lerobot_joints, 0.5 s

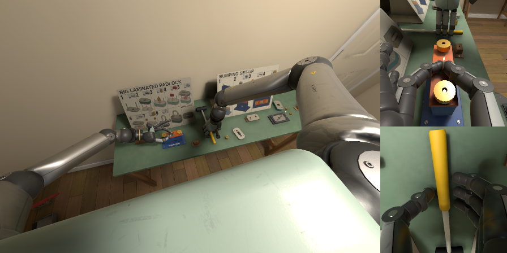R joints 83 44 -124 100 -50 -13 56, 465 -262 868, 4 1 -100, 3 100 1, 27, tips 0 -23 145, 23 21 146, 0 22 146, -23 22 147. L joints 47 40 -83 82 -27 36 120, 484 -3 953, -6 -95 -31, -100 8 -3, 0, tips 0 7 144, 23 -78 145, 0 -6 146, -23 -78 145. Torso joints 888. Base. Head -16 58. Camera 121 -19 1599, 50 -15 -85, -28 -96 0
{"right_j1.pos": 83.1, "right_j2.pos": 43.7, "right_j3.pos": -124.1, "right_j4.pos": 100.4, "right_j5.pos": -50.4, "right_j6.pos": -13.4, "right_j7.pos": 55.7, "right_grip.pos": 22, "right_thumb_x.pos": 0.0, "right_thumb_y.pos": -23.4, "right_thumb_z.pos": 145.0, "right_index_x.pos": 23.0, "right_index_y.pos": 21.4, "right_index_z.pos": 146.1, "right_middle_x.pos": 0.0, "right_middle_y.pos": 21.6, "right_middle_z.pos": 146.3, "right_ring_x.pos": -23.0, "right_ring_y.pos": 21.9, "right_ring_z.pos": 146.6, "left_j1.pos": 47.2, "left_j2.pos": 39.5, "left_j3.pos": -82.7, "left_j4.pos": 82.0, "left_j5.pos": -27.3, "left_j6.pos": 35.8, "left_j7.pos": 120.1, "left_grip.pos": 0, "left_thumb_x.pos": 0.0, "left_thumb_y.pos": 7.0, "left_thumb_z.pos": 143.8, "left_index_x.pos": 23.0, "left_index_y.pos": -77.8, "left_index_z.pos": 144.9, "left_middle_x.pos": 0.0, "left_middle_y.pos": -6.1, "left_middle_z.pos": 145.7, "left_ring_x.pos": -23.0, "left_ring_y.pos": -77.9, "left_ring_z.pos": 144.9, "t1.pos": 887.7, "forward.pos": 0.0, "left.pos": 0.0, "turn_left.pos": 0.0, "pan.pos": -16.4, "tilt.pos": 58.5}

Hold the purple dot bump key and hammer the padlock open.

{"right_j1.pos": 83.0, "right_j2.pos": 43.7, "right_j3.pos": -124.2, "right_j4.pos": 100.3, "right_j5.pos": -50.1, "right_j6.pos": -13.6, "right_j7.pos": 55.5, "right_grip.pos": 3, "right_thumb_x.pos": 0.0, "right_thumb_y.pos": -16.1, "right_thumb_z.pos": 145.1, "right_index_x.pos": 23.0, "right_index_y.pos": 15.8, "right_index_z.pos": 146.2, "right_middle_x.pos": 0.0, "right_middle_y.pos": 15.0, "right_middle_z.pos": 146.3, "right_ring_x.pos": -23.0, "right_ring_y.pos": 13.5, "right_ring_z.pos": 146.7, "left_j1.pos": 47.3, "left_j2.pos": 39.6, "left_j3.pos": -82.7, "left_j4.pos": 82.0, "left_j5.pos": -27.4, "left_j6.pos": 35.9, "left_j7.pos": 120.2, "left_grip.pos": 0, "left_thumb_x.pos": 0.0, "left_thumb_y.pos": -12.2, "left_thumb_z.pos": 132.7, "left_index_x.pos": 23.0, "left_index_y.pos": -77.9, "left_index_z.pos": 144.9, "left_middle_x.pos": 0.0, "left_middle_y.pos": 24.6, "left_middle_z.pos": 125.1, "left_ring_x.pos": -23.0, "left_ring_y.pos": -78.6, "left_ring_z.pos": 144.8, "t1.pos": 887.6, "forward.pos": 0.1, "left.pos": 0.0, "turn_left.pos": 0.0, "pan.pos": -16.2, "tilt.pos": 58.4}
